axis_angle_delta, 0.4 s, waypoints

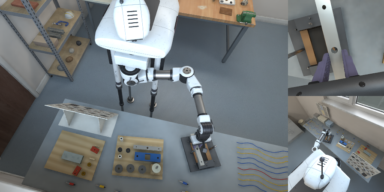R 555 512 170, 19 8 -98, 40 -92 0, 26. Base. Camera 890 210 1284, -48 -8 -87, -22 97 3

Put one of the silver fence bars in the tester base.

position: 0.0 -0.2 -0.7; rotation: -0.01 -0.02 -1.00 0.5; gripper: 0.0
base: 0.0 0.0 0.0
